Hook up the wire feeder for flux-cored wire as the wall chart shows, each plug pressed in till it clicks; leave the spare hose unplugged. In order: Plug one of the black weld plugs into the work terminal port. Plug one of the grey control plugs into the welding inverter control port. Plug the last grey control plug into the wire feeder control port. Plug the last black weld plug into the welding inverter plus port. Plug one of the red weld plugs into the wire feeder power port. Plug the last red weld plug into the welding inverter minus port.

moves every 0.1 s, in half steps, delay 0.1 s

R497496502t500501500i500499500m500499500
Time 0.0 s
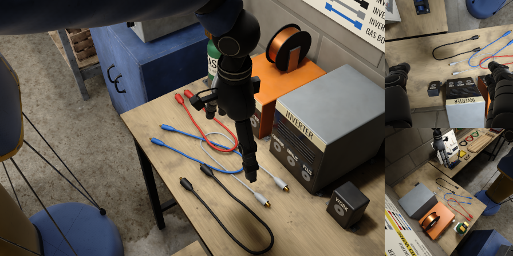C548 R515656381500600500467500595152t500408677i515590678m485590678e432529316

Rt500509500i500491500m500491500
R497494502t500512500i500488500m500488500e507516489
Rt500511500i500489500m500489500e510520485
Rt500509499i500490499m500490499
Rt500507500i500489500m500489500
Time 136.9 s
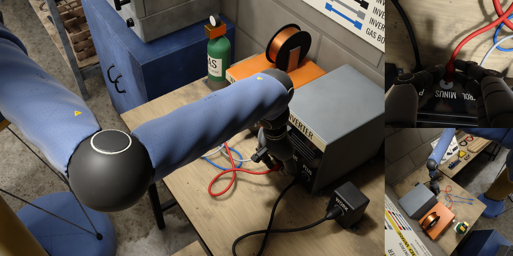C548 R554733417518598513442500582015t500481677i515519678m485519679e465613334

R511496507t500517493i500485494
R508496507
R506496506
hold
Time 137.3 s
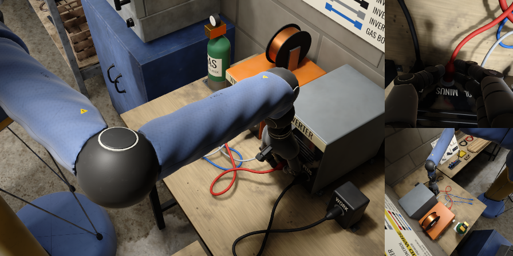C548 R556733418517598513442500581015t500481677i515518678m485519679e466614336

hold
hold
R505496504t500524489i500480492m500479492
R508496507t500526487i500478490m500478490
R510496510m500477490
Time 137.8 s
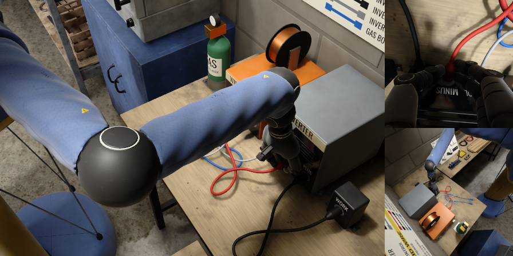C548 R557733418517598513442500581015t500482676i515518678m485519678e467614336

R513496511t500526487
Rm500478491
hold
hold
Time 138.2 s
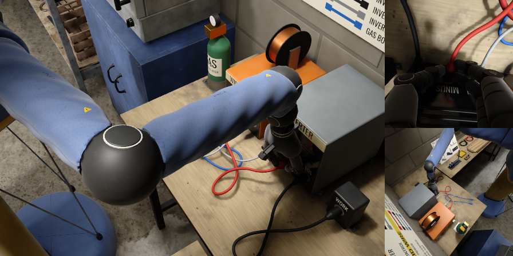C548 R558733419517598513442500581014t500482676i515518678m485519678e468614337

hold
R502494503
R498494501
R496494500
R493494500
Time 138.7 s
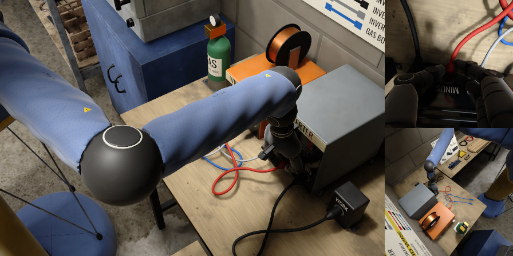C548 R557733419517598513442500581014t500482676i515518678m485519678e467614337

hold
hold
Rt500514495i500489496m500489496
R495496499t500499500i500499500m500499500
Rt500499500i500501500m500501500
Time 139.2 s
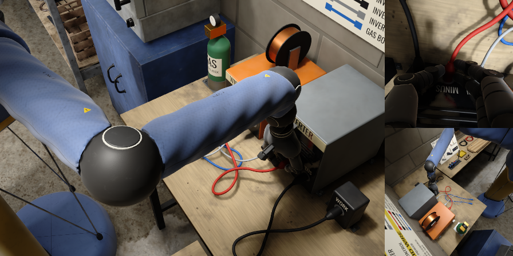C548 R557733419518598513442500582016t500481677i515519678m485519678e467614336

R495496499t500498500i500502500m500503500
Rt500497499i500503499m500504499
Rt500493500i500506500m500506500
Rt500494500i500506500m500505500
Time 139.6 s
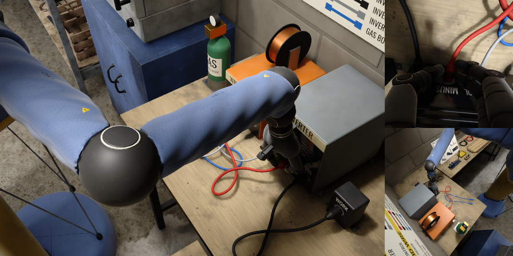C548 R557733418518598513442500581024t500477676i515522678m485523678e467614336

Ri500504500m500503500
Ri500501500
hold
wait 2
R492482498t500492500i500508500m500508500
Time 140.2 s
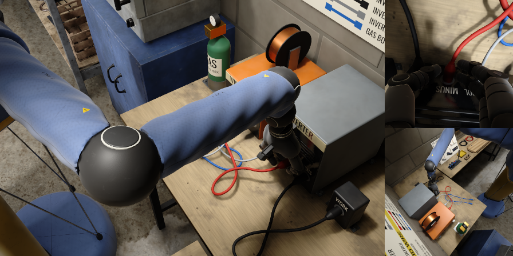C548 R557733418518598513442500581031t500473677i515526678m485526678e467614336

R487464494t500485500i500515500m500514500
R476444486m500513500
R464434482e467490471
R455428475i500503500e459492466
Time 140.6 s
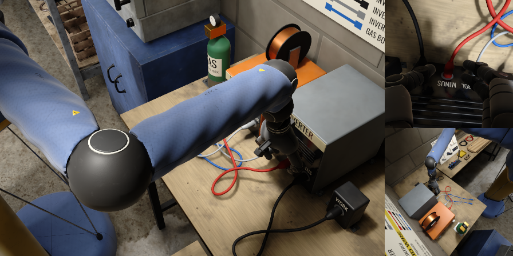C548 R552723416518598513442500581058t500459677i515540678m485539678e461611331

R445432469500500500500
R435436464
R429444461
R431448461e436484458
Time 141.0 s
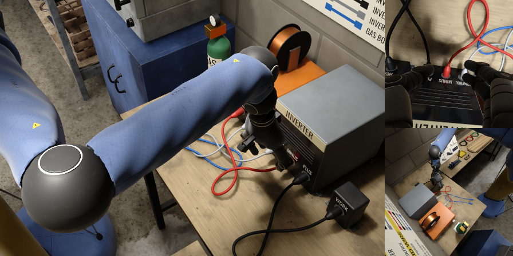C548 R540710408519597513442501581060t500458677i515540678m485540678e448607322

R434452462e438470464
R451462471e453454479
R467474482e474464492
R483486494
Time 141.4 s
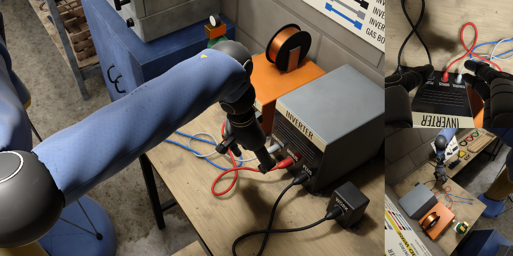C548 R529702402519597513442501581060t500458677i515540678m485540678e437599316

hold
hold
hold
hold
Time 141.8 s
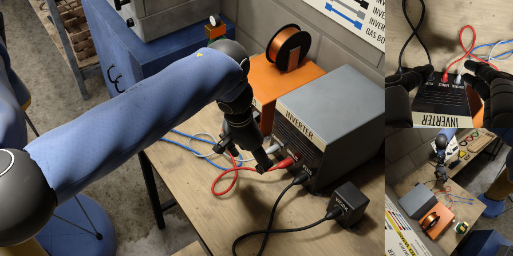C548 R528702402518598513442500581060t500458677i515540678m485540678e437599316

hold
hold
R498496501
hold
